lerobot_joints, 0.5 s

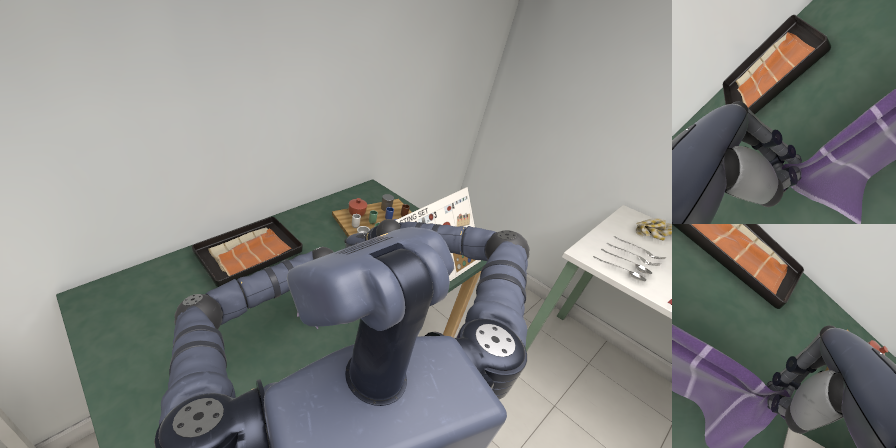R joints 91 50 -108 89 -110 37 -148, 639 -242 931, 3 1 -100, 94 34 4, 0, tips 15 32 124, 23 43 123, 6 44 124, -10 43 56, -22 42 51. L joints 71 4 -83 84 32 -94 90, 575 -60 935, 2 0 -100, -97 -25 -2, 0, tips 18 -35 123, 24 -47 125, 5 -41 122, -10 -43 56, -22 -42 51. Torso joints 720. Base. Camera -184 173 1760, 74 -31 -59, -34 -94 7
{"right_j1.pos": 90.5, "right_j2.pos": 49.8, "right_j3.pos": -108.0, "right_j4.pos": 89.2, "right_j5.pos": -109.8, "right_j6.pos": 36.8, "right_j7.pos": -148.2, "right_grip.pos": 0, "right_thumb_x.pos": 15.1, "right_thumb_y.pos": 31.7, "right_thumb_z.pos": 123.6, "right_index_x.pos": 23.2, "right_index_y.pos": 43.4, "right_index_z.pos": 123.3, "right_middle_x.pos": 5.7, "right_middle_y.pos": 43.7, "right_middle_z.pos": 123.5, "right_ring_x.pos": -10.0, "right_ring_y.pos": 42.7, "right_ring_z.pos": 55.9, "right_little_x.pos": -21.7, "right_little_y.pos": 41.7, "right_little_z.pos": 51.0, "left_j1.pos": 71.2, "left_j2.pos": 3.8, "left_j3.pos": -82.9, "left_j4.pos": 83.7, "left_j5.pos": 32.4, "left_j6.pos": -94.3, "left_j7.pos": 90.1, "left_grip.pos": 0, "left_thumb_x.pos": 17.7, "left_thumb_y.pos": -35.1, "left_thumb_z.pos": 123.1, "left_index_x.pos": 24.1, "left_index_y.pos": -46.8, "left_index_z.pos": 124.6, "left_middle_x.pos": 5.4, "left_middle_y.pos": -40.5, "left_middle_z.pos": 121.7, "left_ring_x.pos": -10.0, "left_ring_y.pos": -42.6, "left_ring_z.pos": 56.0, "left_little_x.pos": -21.8, "left_little_y.pos": -42.1, "left_little_z.pos": 51.1, "t1.pos": 720.1, "forward.pos": 0.0, "left.pos": 0.0, "turn_left.pos": 0.0}

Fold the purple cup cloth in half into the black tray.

{"right_j1.pos": 93.2, "right_j2.pos": 51.5, "right_j3.pos": -107.0, "right_j4.pos": 94.6, "right_j5.pos": -112.5, "right_j6.pos": 41.4, "right_j7.pos": -142.6, "right_grip.pos": 0, "right_thumb_x.pos": 19.9, "right_thumb_y.pos": 68.6, "right_thumb_z.pos": 105.6, "right_index_x.pos": 16.3, "right_index_y.pos": 28.6, "right_index_z.pos": 115.3, "right_middle_x.pos": 3.4, "right_middle_y.pos": 29.8, "right_middle_z.pos": 113.9, "right_ring_x.pos": -10.1, "right_ring_y.pos": 43.0, "right_ring_z.pos": 55.7, "right_little_x.pos": -21.0, "right_little_y.pos": 40.8, "right_little_z.pos": 51.8, "left_j1.pos": 72.8, "left_j2.pos": 6.1, "left_j3.pos": -81.0, "left_j4.pos": 88.7, "left_j5.pos": 34.1, "left_j6.pos": -97.0, "left_j7.pos": 88.6, "left_grip.pos": 0, "left_thumb_x.pos": 19.6, "left_thumb_y.pos": -68.4, "left_thumb_z.pos": 106.8, "left_index_x.pos": 16.6, "left_index_y.pos": -29.1, "left_index_z.pos": 114.8, "left_middle_x.pos": 3.7, "left_middle_y.pos": -29.2, "left_middle_z.pos": 113.1, "left_ring_x.pos": -10.1, "left_ring_y.pos": -42.9, "left_ring_z.pos": 55.9, "left_little_x.pos": -21.1, "left_little_y.pos": -41.3, "left_little_z.pos": 51.7, "t1.pos": 720.1, "forward.pos": 0.0, "left.pos": 0.0, "turn_left.pos": 0.0}
